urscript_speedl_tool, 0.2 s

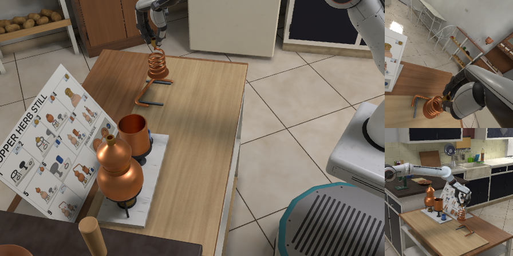R -149 763 1147, 0 100 0, -76 0 65, 11, tips 22 49 176, 33 82 178, 8 80 178, -14 60 80, -31 59 72. Camera 1788, -2 72 69, 100 3 0

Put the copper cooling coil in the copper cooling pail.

speedl(in_tool([0.173, -0.102, -0.103, -0.03, -0.01, -0.17]), a=5)
rq_move(255)
set_thumb([0.000, 0.000, 0.000])
set_index([0.000, 0.000, 0.000])
set_middle([0.000, 0.000, 0.000])
set_ring([-0.004, 0.007, -0.004])
set_little([0.000, 0.000, 0.000])
